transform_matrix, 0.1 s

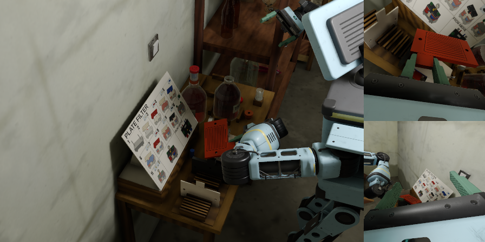R 393 -169 578, 47 88 -7, 81 -40 43, 110. L 410 124 202, 72 15 -67, 41 -88 25, 35. Base. Camera 67 1290 1544, 31 -64 -71, -90 -44 0
right matrix: -0.350 0.812 0.466 0.393 0.258 -0.395 0.882 -0.169 0.901 0.429 -0.071 0.578; gripper: 0.110
left matrix: 0.552 0.413 0.725 0.410 0.460 -0.875 0.149 0.124 0.696 0.251 -0.673 0.202; gripper: 0.035
base: 0.000 0.000 0.000

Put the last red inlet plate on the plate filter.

right matrix: -0.350 0.812 0.466 0.393 0.257 -0.395 0.882 -0.169 0.901 0.429 -0.071 0.578
left matrix: 0.527 0.308 0.792 0.408 0.334 -0.932 0.140 0.111 0.781 0.191 -0.594 0.190; gripper: 0.025
